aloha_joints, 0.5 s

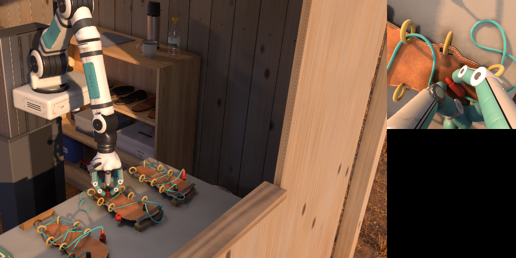R joints 18 35 125 -19 12 -135, 482 -156 46, 12 -11 -99, -71 68 -17, 37, tips 0 25 107, 15 -5 147, 16 22 108, -16 22 108, -15 -4 147. Torso joints 766. Base. Camera 1419 -1240 975, -44 79 -43, 85 51 7
[0.317, 0.607, 2.181, -0.339, 0.209, -2.365, 0.23, 0.000, 0.025, 0.107, 0.015, -0.005, 0.147, 0.016, 0.022, 0.108, -0.016, 0.022, 0.108, -0.015, -0.004, 0.147, 0.766, 0.000, 0.000, 0.000]

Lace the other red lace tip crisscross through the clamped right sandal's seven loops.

[0.289, 0.548, 2.157, -0.305, 0.367, -1.893, 0.23, 0.000, 0.025, 0.107, 0.015, -0.004, 0.147, 0.016, 0.021, 0.108, -0.016, 0.021, 0.108, -0.015, -0.004, 0.147, 0.766, 0.000, 0.000, 0.000]
